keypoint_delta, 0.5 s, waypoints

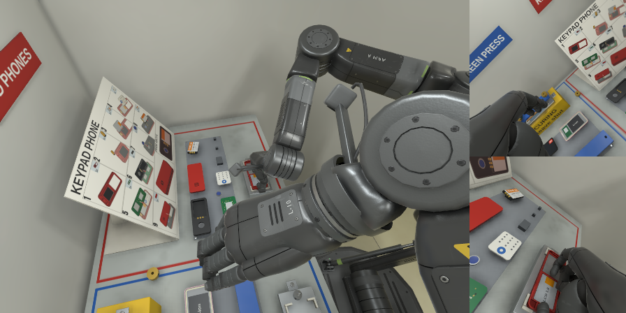R 51 593 436, -5 100 -1, -19 0 98, 27, tips 16 18 107, 17 75 108, 7 44 74, -10 40 65, -22 39 59. L 20 313 117, 0 100 0, 100 0 4, 96, tips 15 12 123, 21 -106 124, 4 -106 125, -13 -107 122, -28 -104 102. Base. Camera 1470, -2 74 67, 100 3 0

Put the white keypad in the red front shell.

R493481501508500496494500502t500498500i499502500m500500500r500500501l500500500 L500500500500500500500500500 B500500500
